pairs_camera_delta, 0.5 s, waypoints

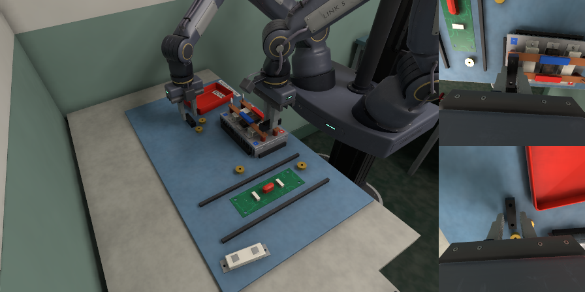R -103 -107 873, 6 73 68, 86 -38 33, 30. L 141 -67 714, 6 73 68, -50 -57 65, 17. Base. Camera 551, -6 -73 -68

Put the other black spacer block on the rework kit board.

R: position x=+77 y=-43 z=-70 rotation rx=+0.0 ry=+0.0 rz=+0.1 grip=-4 | L: position x=-43 y=+3 z=-38 rotation rx=+1.7 ry=+19.8 rz=+18.5 grip=-17 | base forward=+0 left=+0 turn_left=+0.0
